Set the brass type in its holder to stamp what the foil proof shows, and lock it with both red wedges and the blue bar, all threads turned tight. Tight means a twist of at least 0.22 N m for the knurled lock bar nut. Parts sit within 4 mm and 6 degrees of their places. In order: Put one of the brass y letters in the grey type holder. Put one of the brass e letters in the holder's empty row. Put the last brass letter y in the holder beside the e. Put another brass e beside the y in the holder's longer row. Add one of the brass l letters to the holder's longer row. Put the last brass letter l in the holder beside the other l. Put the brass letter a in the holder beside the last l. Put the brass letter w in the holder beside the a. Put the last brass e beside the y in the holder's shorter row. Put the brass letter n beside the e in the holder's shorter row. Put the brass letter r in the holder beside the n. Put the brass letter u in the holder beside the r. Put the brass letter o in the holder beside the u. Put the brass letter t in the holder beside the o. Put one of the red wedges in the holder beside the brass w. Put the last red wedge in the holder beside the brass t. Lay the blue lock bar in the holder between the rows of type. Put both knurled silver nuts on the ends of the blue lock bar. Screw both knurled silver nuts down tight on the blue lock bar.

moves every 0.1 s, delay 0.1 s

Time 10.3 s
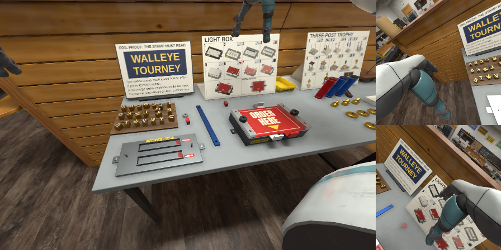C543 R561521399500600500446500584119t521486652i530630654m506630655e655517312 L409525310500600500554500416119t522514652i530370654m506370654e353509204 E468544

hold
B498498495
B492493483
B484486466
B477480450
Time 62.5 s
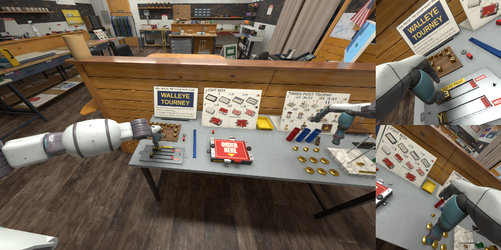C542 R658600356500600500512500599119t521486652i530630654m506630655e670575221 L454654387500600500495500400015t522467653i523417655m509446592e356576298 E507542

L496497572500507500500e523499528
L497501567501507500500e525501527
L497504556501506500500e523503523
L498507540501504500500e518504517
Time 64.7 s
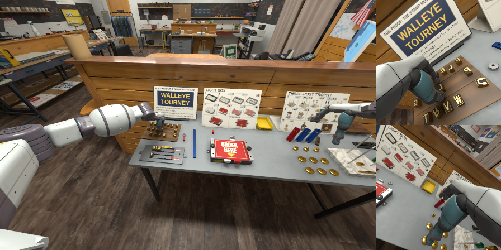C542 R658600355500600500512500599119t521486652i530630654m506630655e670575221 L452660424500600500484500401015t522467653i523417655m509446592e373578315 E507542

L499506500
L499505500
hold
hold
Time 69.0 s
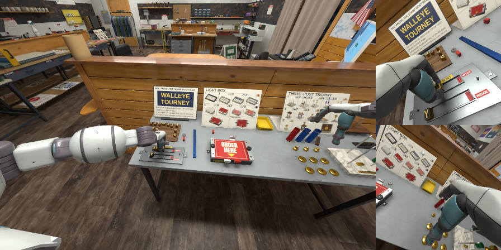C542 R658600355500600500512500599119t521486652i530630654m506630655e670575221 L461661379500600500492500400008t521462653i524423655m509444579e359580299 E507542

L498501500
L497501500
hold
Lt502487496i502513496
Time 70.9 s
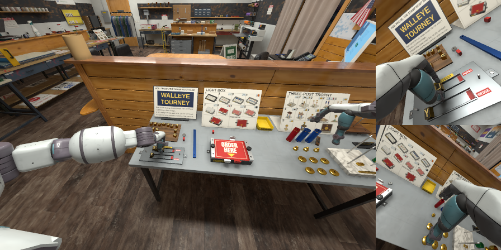C542 R658600355500600500512500599119t521486652i530630654m506630655e670575220 L460662379500600500492500400016t522467653i523417655m509444588e358581298 E507542

L500497500
L500492501m500500502
L501485504e500491504
L502480509m500501502
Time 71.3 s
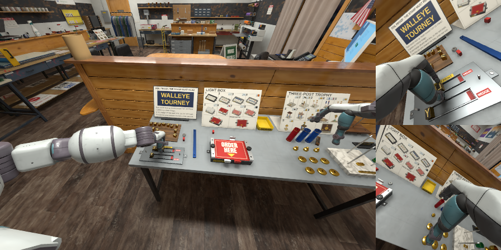C542 R658600355500600500512500599119t521486652i530630654m506630655e670575220 L460661379500600500492500400016t522467653i523417655m509444591e358580298 E507542

L505480527500503500500
L508485547499506501500
L511490563500508500500e524497530
L512494567500508500500e528497532
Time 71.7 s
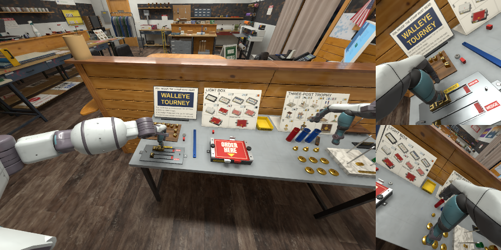C542 R658600356500600500512500599119t521486652i530630654m506630655e670576221 L462653390500600500488500401015t522467653i523417655m509445592e361577304 E507542

L512498567500508500500e531499532
L512499567501508500500e535500532
L510503560501507500500e534501528
L509506550501506500500e531502523
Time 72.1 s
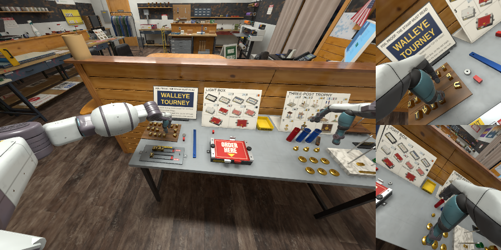C542 R658600355500600499512501599119t521486652i530630654m506630655e670575220 L466652416500600499477499403015t522467653i523417655m509445592e374576317 E507542

L506509536501504499500e524504516
L504510524502503499500
L501508513
L500506504
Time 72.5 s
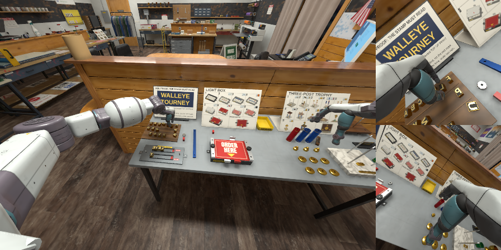C542 R658600355500600499512501599119t521486652i530630654m506630655e670575220 L469655432500600499470499405015t522467653i523417655m509445592e385577325 E507542

L499504501
hold
hold
hold
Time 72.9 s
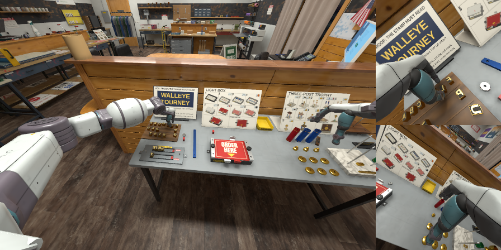C542 R658600355500600500512500599119t521486652i530630654m506630655e670575221 L470657434500600500470500405015t522467653i523417655m509445592e386579325 E507542

L500501499
L500503499
L500505500
L501506501
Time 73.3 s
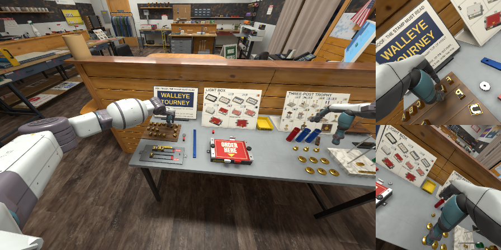C542 R658600355500600500512500599119t521486652i530630654m506630655e670575221 L470657434500600500470500405015t522467653i523417655m509445592e386579325 E507542

L501506500
L501507500500499500500
L500507500
L500506500
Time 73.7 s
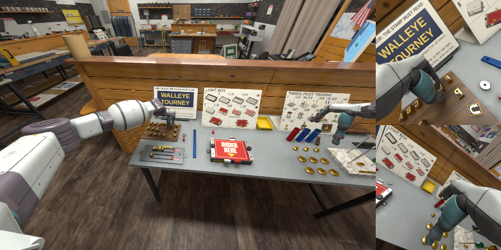C542 R658600355500600500512500599119t521486652i530630654m506630655e670575220 L470660434500600500471500404015t522467653i523417655m509445592e387580325 E507542

L500505500
L500505500
L500504500
hold
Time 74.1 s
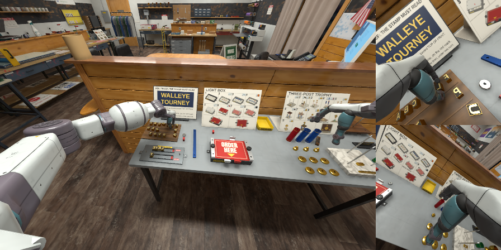C542 R658600355500600500512500599119t521486652i530630654m506630655e670575221 L470662434500600500471500404015t522467653i523417655m509445592e388581325 E507542

hold
Lt499499500i500502500
Lt499495500i500506500
Li501507500
Lt500495500i501507500
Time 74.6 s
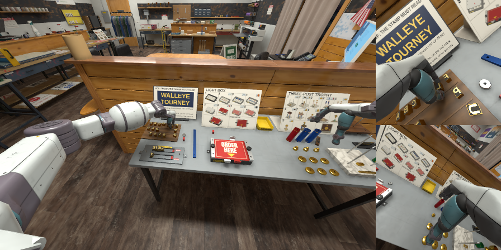C542 R658600355500600500512500599119t521486652i530630654m506630655e670575221 L470663434500600500471500404011t521464653i523420655m509445592e388582325 E507542

Lt500499499i500503499
Lt501494498i501508497m500500499
Lt501488497i502512496m500501496
Lt502484496i503515496
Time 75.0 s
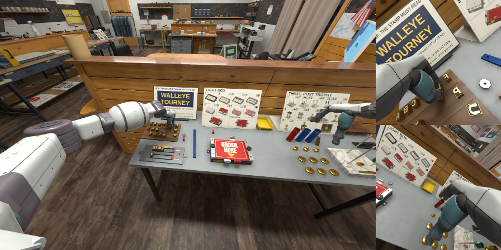C542 R658600355500600500512500599119t521486652i530630654m506630655e670575220 L470663434500600500471500404009t521463653i524423655m509445592e388582325 E507542

Li502514496m500500496
L500496500m500500496
L500492500m500500496
L500485500m500500496
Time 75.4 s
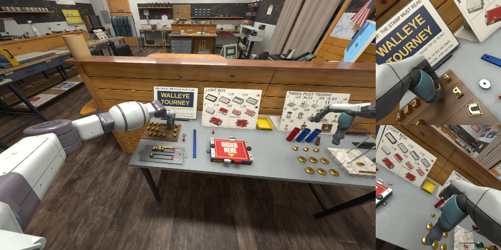C542 R658600355500600500512500599119t521486652i530630654m506630655e670575220 L470662434500600500471500404007t521462653i524424655m509446586e388581325 E507542

L500480498
L499478483500498500500m500500496e485488494
L497480463499496501500e473489485
L495486446499494500500t502486496m500500496e467494478
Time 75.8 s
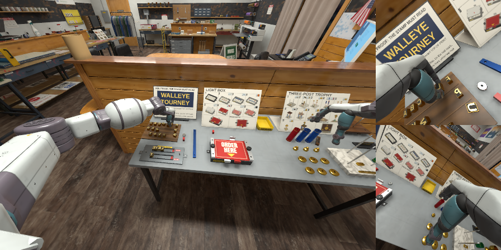C542 R658600355500600500512500599119t521486652i530630654m506630655e670575220 L469654430500600500473500404007t521462653i524424655m509446582e384578324 E507542

L494492439499493500500e467498475
L494496437500492500500m500499498e469499474
L495499438499492500500e473500475
L496504437499493500500e476502475
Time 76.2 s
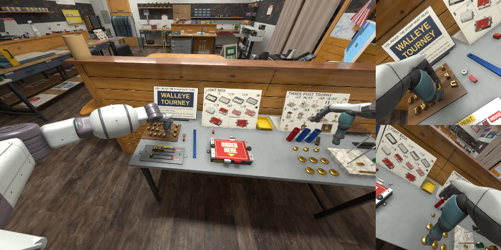C542 R658600355500600500512500599119t521486652i530630654m506630655e670575220 L467650405500600501482501402008t521462653i524424655m509445579e371576314 E507542

L496505439499493500500e479503477
L496509446498494500500e484505480
L497513458498495501500e490506486
L498514475499497501500
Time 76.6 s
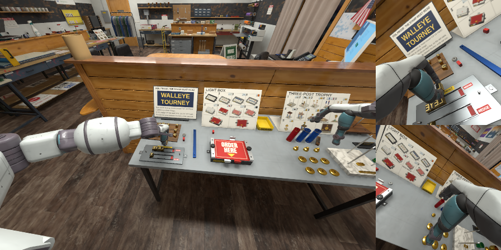C542 R658600355500600500512500599119t521486652i530630654m506630655e670575220 L466653382500600501492501400008t521462653i524424655m509445579e362578304 E507542

L500515489
L500512498
L501507500499500500500
L500503500
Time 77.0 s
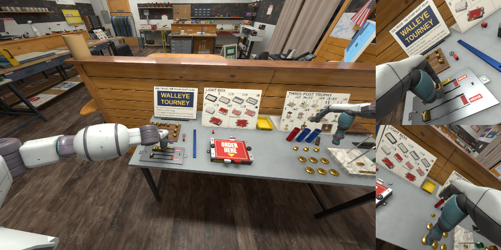C542 R658600355500600500512500599119t521486652i530630654m506630655e670575220 L465658378500600500493500400008t521462653i524424655m509445579e361580302 E507542

hold
hold
L500500500
hold
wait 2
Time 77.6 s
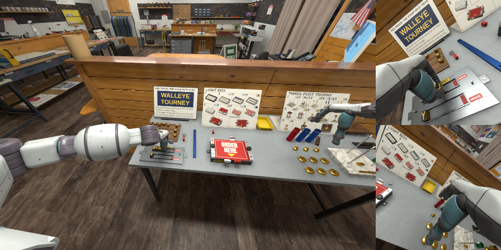C542 R658600355500600500512500599119t521486652i530630654m506630655e670575220 L465659378500600500494500400008t521462653i524424655m509445579e361581302 E507542

L500501500500499500500
L500503501500498500500
L500504502
L500504501
L499505500
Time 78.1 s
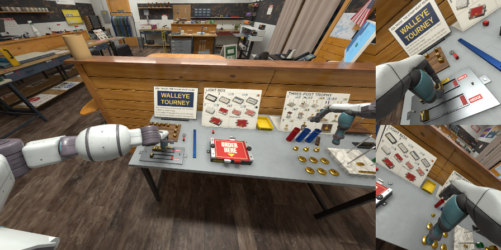C542 R658600355500600500512500599119t521486652i530630654m506630655e670575220 L465660378500600500495500400008t521462653i524424655m509445579e362581302 E507542

L499505500
L499504501
L498502501
L497502501
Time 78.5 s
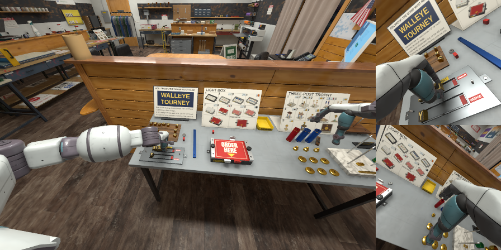C542 R658600355500600500512500599119t521486652i530630654m506630655e670575221 L465662378500600500495500400008t521462653i524424655m509445579e362582302 E507542

hold
L499501500
L499501500t502487497i502512497m500499500
Lt501494499i501506499
